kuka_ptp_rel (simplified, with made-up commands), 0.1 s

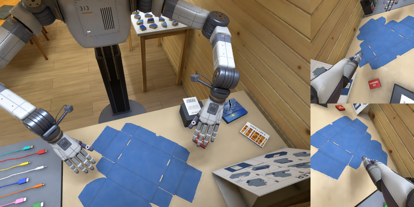R joints 59 51 -76 96 67 -58 5, 541 -221 909, -18 -15 -97, 75 62 -23, 28, tips 55 104 74, 26 141 100, 5 153 102, -18 145 97, -40 119 90. L joints 70 55 -73 81 85 -66 -17, 601 329 1001, -18 15 -97, -74 63 24, 28, tips 55 -104 74, 26 -141 101, 4 -154 102, -18 -145 98, -39 -121 87. Torso joints 793. Base. Camera 919 12 1646, -58 18 -80, 28 96 2

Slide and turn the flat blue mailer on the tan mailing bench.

R: PTP_REL {A1 -0.18, A2 -1.15, A3 -0.52, A4 -1.43, A5 -0.15, A6 -0.87, A7 -0.35}
R: GRIP(27.8)
L: PTP_REL {A1 0.23, A2 -2.75, A3 -1.41, A4 -3.04, A5 -1.44, A6 -2.42, A7 0.35}
L: GRIP(28.4)
